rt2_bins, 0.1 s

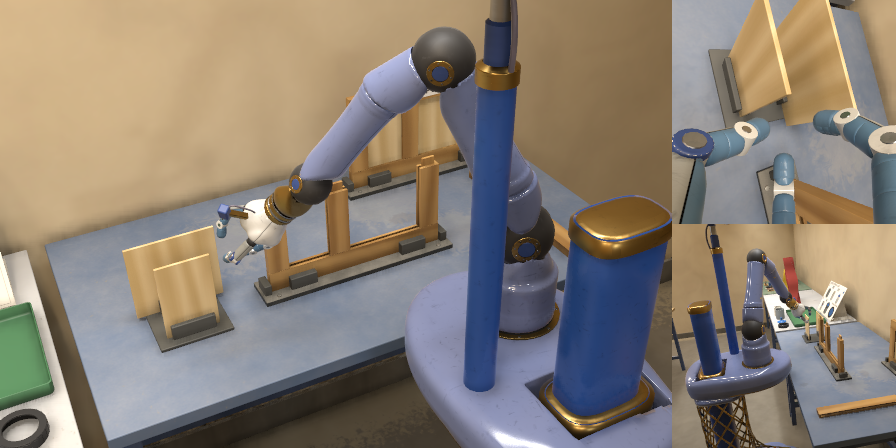R 403 400 186, 54 45 -71, 75 -64 16, 36, tips 0 -22 146, 30 17 146, -19 11 146. Base. Camera -905 756 1106, 77 -33 -55, -43 -90 -5

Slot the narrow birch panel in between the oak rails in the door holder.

0 131 137 133 121 136 145 199 128 128 128 126 127 128 128 128 128 128 128 128
